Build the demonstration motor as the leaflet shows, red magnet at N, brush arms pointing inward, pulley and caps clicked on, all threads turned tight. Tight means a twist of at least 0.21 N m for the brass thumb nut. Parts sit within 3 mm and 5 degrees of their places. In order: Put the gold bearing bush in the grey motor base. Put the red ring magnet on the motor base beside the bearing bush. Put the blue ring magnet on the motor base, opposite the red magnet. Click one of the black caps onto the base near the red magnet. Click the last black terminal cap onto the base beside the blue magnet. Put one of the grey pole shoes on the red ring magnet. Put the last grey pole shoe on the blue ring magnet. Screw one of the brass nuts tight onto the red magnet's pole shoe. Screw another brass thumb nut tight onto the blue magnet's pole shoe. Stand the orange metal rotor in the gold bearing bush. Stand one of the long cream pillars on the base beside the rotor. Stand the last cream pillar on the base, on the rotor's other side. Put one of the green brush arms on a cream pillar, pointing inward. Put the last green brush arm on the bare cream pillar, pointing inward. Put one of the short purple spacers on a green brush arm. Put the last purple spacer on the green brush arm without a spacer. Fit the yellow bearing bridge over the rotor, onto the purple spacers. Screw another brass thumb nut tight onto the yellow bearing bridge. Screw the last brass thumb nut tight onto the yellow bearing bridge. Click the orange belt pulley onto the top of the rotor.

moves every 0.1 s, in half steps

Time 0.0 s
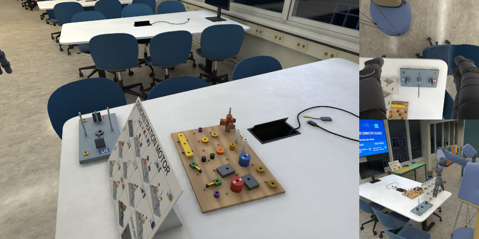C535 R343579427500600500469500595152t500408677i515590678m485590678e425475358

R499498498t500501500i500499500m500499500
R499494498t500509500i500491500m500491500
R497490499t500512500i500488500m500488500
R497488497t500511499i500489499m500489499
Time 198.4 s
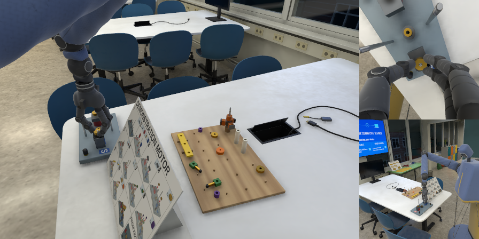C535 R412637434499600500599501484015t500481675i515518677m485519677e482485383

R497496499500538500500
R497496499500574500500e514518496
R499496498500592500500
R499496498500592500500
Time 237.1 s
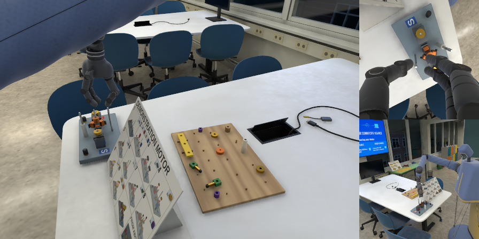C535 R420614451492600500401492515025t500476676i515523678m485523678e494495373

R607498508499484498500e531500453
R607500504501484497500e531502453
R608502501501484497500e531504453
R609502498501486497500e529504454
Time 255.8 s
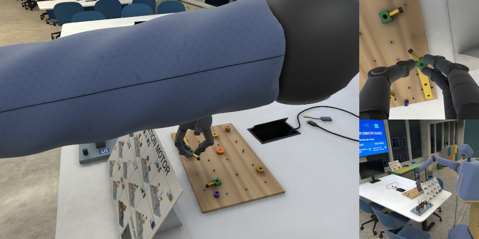C535 R504640410496600500400496501013t500481675i515518677m485517678e523514310

R456440577499468498500
R447446581499466498500
R438450581500468500500e474466587
R435454578500468500500
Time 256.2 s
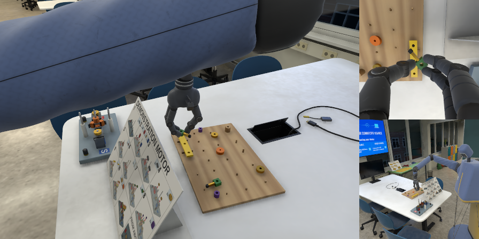C535 R494629426497600499403496477013t500481675i515518677m485517678e518506327

R429458575500468500500
R422462571500470500500
R419464568502470499500e465476578
R412466562503470501500e462474575
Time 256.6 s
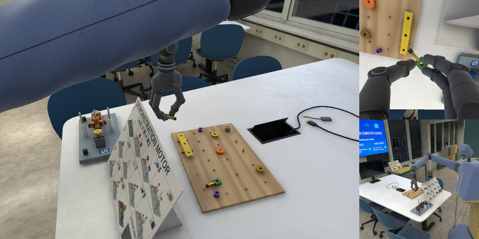C535 R479622442497600498410497456013t500481675i515518677m485517678e511500345

R408466558501468502500e459474574
R404470551500468500500
R399472544500470500500
R397476534502470499500
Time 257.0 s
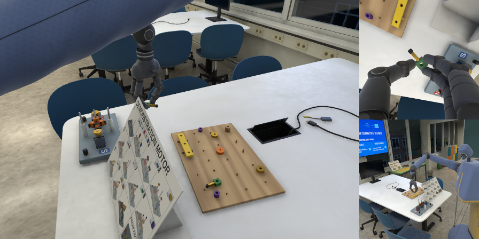C535 R462616452497600498421497439013t500481675i515518677m485517678e502494360

R392476528503468501500e458482557
R392480519501470502500e457480555
R387482512501468502500
R390484504500468500500
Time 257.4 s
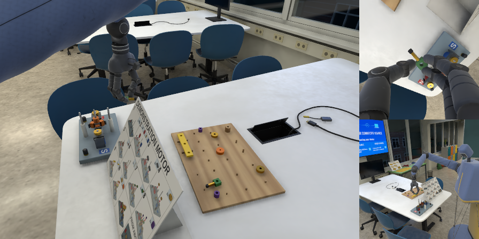C535 R437612458498600498439497421013t500481675i515518677m485517678e493490372

R388488496500468500500
R388492490501468502500
R389496483501468502500e458492543
R392500475500468500500e456490542
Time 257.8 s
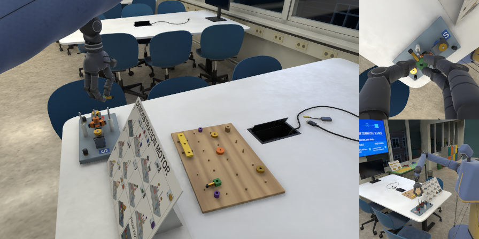C535 R415611456498600498459497409013t500481675i515518677m485517678e484487381

R396506471498468501500e457494542
R414514471499470503500
R436520475501474502500
R458524480501480502500
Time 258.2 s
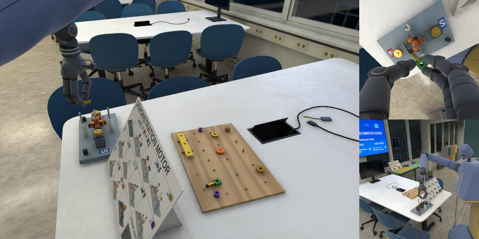C535 R397613450498600498479497402013t500481675i515518677m485517678e476486389

R474522488498488501500
R487514495498494501500
hold
R497498499
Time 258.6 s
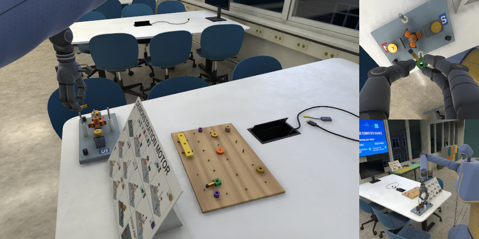C535 R394617449498600497485497401013t500481675i515518677m485517678e475488391

hold
hold
hold
R497500499
hold
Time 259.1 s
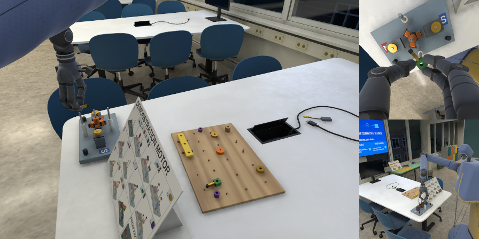C535 R394617449498600497485497401013t500481675i515518677m485517678e475488391

hold
hold
R498508496502500499500
R498518496
R499518498503500501500
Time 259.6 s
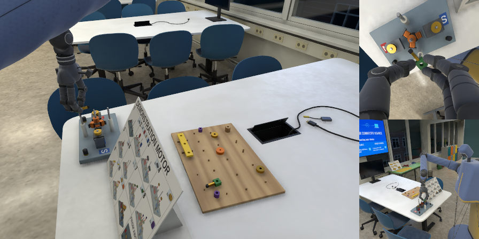C535 R394619448498600498485497401013t500481675i515518677m485517678e475490392

R498510501
R497506499
R497504499
R497502499
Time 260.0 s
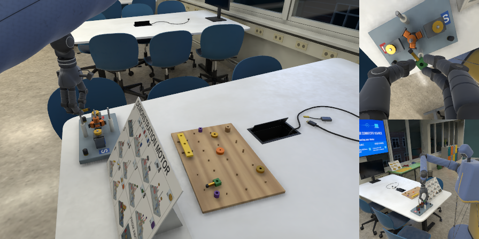C535 R394621449498600499485498401013t500481675i515518677m485517678e476491392

hold
hold
hold
R497508499499500498500
R497518499
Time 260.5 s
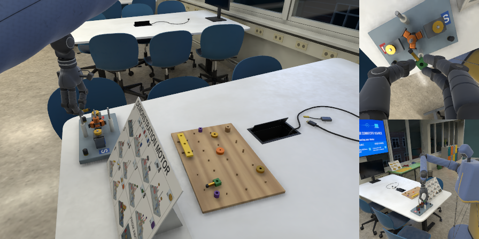C535 R394622449498600498485498401013t500481675i515518677m485517678e476492392

R497518499
R497510499502500499500
hold
R497500497
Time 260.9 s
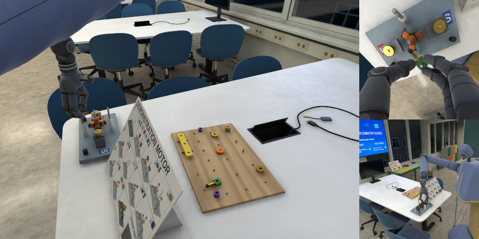C535 R394625449498600499485499401013t500481675i515518677m485517678e476494393

R499500498
R501500502
R499498503
R496498500
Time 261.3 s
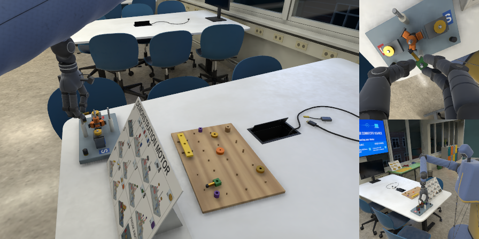C535 R394625449498600499485498401013t500482675i515518677m485517678e476494393

R496500500
R497502499e498498501
Re498498501
hold
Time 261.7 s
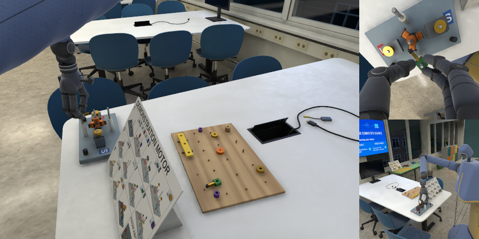C535 R394626449498600499485499401013t500481675i515518677m485517678e475494394

hold
hold
R497516499
R497534499
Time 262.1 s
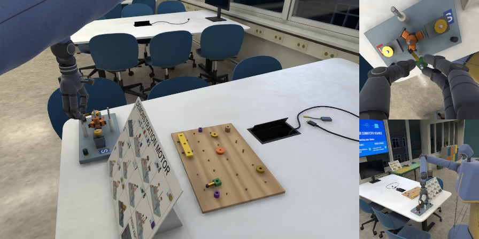C535 R394628449498600499485499401013t500481675i515518677m485517678e475494394

R497540499t500516494i500486494
R498532501501502497500
R497516499502516499500
R499504498502530499500
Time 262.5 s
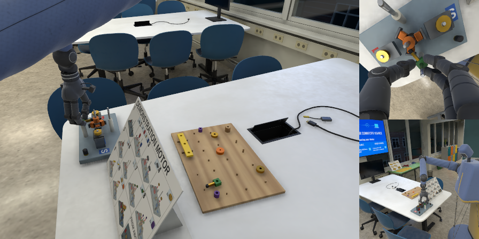C535 R394634449499600499478499403013t500481676i515518677m485517678e475500396

R501498497502536499500
R499500498500532500500t500512495i500490496m500490496e505506497
R500500500500520500500t500504499i500496499m500497499
R498500501t500499500i500501500m500501500
